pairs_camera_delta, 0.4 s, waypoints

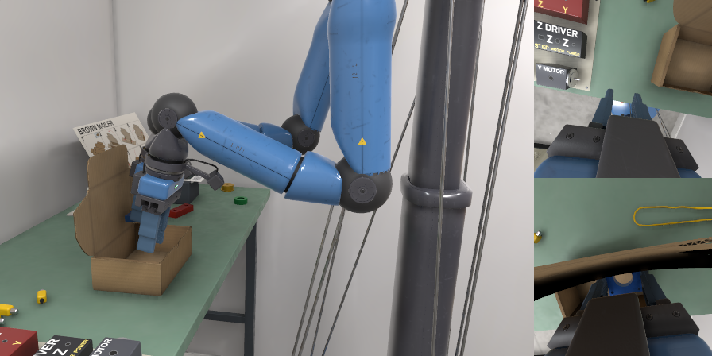R -290 78 1134, -29 92 27, 13 -24 96, 57. L -202 108 851, -23 94 26, 13 -23 96, 35. Base. Camera 478, 3 -97 -24

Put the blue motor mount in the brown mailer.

R: position x=-9 y=+83 z=+7 rotation rx=-0.1 ry=+0.2 rz=-0.1 grip=-10 | L: position x=+0 y=+0 z=+0 | base forward=+0 left=+0 turn_left=+0.0
